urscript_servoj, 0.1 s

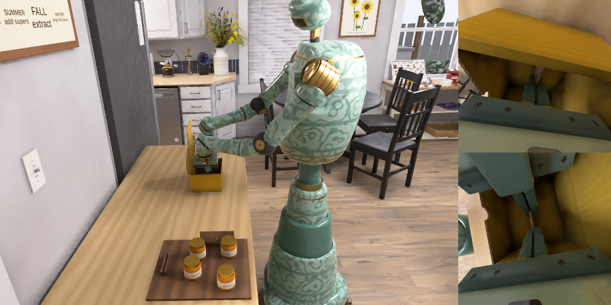R joints 40 9 -46 56 83 -84 -46, 483 -40 918, -3 47 -88, 100 8 0, 2. L joints 33 -4 -28 56 59 -91 -37, 480 13 907, 2 -38 -92, 100 7 -1, 2. Torso joints 515. Base. Camera 238 1350 1597, 9 -91 -39, -100 -9 -3
servoj([0.7030, 0.1506, -0.8034, 0.9763, 1.4499, -1.4646, -0.8006]) # right
rq_move(250) # right
servoj([0.5776, -0.0645, -0.4822, 0.9811, 1.0220, -1.5844, -0.6508]) # left
rq_move(249) # left
set_torso([0.515])
set_base([0.000, 0.000, 0.0000])

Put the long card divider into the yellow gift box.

servoj([0.7048, 0.1486, -0.8035, 0.9716, 1.4549, -1.4694, -0.8066]) # right
rq_move(255) # right
servoj([0.5826, -0.0676, -0.4861, 0.9601, 1.0095, -1.5673, -0.6562]) # left
rq_move(255) # left
